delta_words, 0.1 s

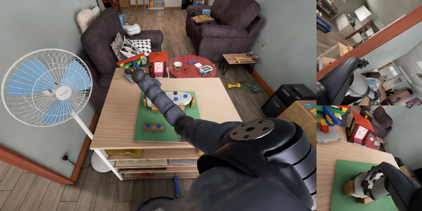R -40 567 602, -1 100 1, 59 0 81, 27, tips 15 25 124, 24 68 125, 6 68 125, -10 41 66, -22 39 59. L -581 175 -5, 36 -13 93, 93 -3 -36, 96, tips 15 12 123, 21 -106 124, 4 -106 125, -13 -107 122, -28 -104 102. Base. Head -37 49. Camera 1468, 0 75 66, 100 0 0

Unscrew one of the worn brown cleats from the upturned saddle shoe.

R left 2 near 1 tipnear 1 cw 23 tipright 1 close 1t500499500r500500500l500500500 L right 0 E500500
